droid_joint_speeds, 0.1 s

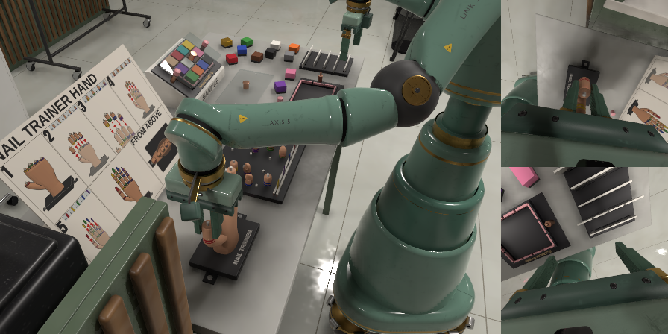R joints 6 -1 -9 100 48 -132 57, 365 -190 107, 0 0 -100, 0 -100 0, 110. L joints 15 46 15 56 72 -107 -80, 333 644 138, 0 0 -100, 99 17 0, 21. Torso joints 498. Base. Camera 47 1017 693, 36 -65 -67, -87 -49 1

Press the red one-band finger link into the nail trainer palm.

[0.00, 0.00, 0.00, 0.00, 0.00, 0.00, 0.00, 0.00, -0.01, 0.00, 0.00, 0.01, -0.01, 0.03, -0.01, 1.00, -0.001, 0.000, 0.000, 0.00]
